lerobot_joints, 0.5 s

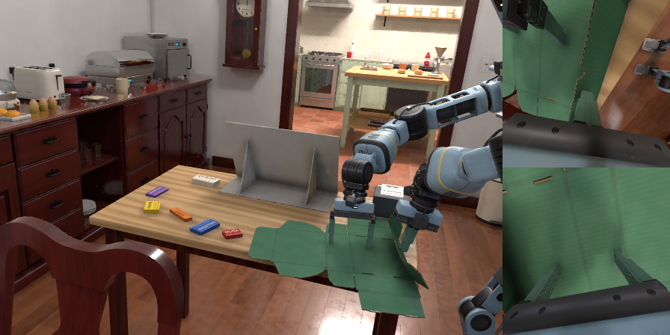R joints 89 4 -99 51 87 -59 -36, 559 4 16, 2 21 -98, 99 -10 0, 99. L joints 103 26 -118 108 61 -62 -3, 434 102 60, 20 -2 -98, -97 10 -20, 0. Torso joints 460. Base. Camera 846 1183 619, 1 -95 -32, -100 -3 5
{"right_j1.pos": 88.6, "right_j2.pos": 3.7, "right_j3.pos": -98.6, "right_j4.pos": 51.4, "right_j5.pos": 86.6, "right_j6.pos": -59.3, "right_j7.pos": -36.1, "right_grip.pos": 90, "left_j1.pos": 103.3, "left_j2.pos": 26.2, "left_j3.pos": -117.6, "left_j4.pos": 108.0, "left_j5.pos": 60.7, "left_j6.pos": -62.4, "left_j7.pos": -2.7, "left_grip.pos": 0, "t1.pos": 459.9, "forward.pos": 0.0, "left.pos": 0.0, "turn_left.pos": 0.0}

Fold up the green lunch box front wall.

{"right_j1.pos": 87.5, "right_j2.pos": 3.0, "right_j3.pos": -98.6, "right_j4.pos": 49.3, "right_j5.pos": 87.0, "right_j6.pos": -58.9, "right_j7.pos": -37.7, "right_grip.pos": 90, "left_j1.pos": 105.2, "left_j2.pos": 27.8, "left_j3.pos": -117.4, "left_j4.pos": 113.9, "left_j5.pos": 68.7, "left_j6.pos": -64.9, "left_j7.pos": -3.1, "left_grip.pos": 0, "t1.pos": 459.2, "forward.pos": -0.2, "left.pos": 0.0, "turn_left.pos": 0.0}
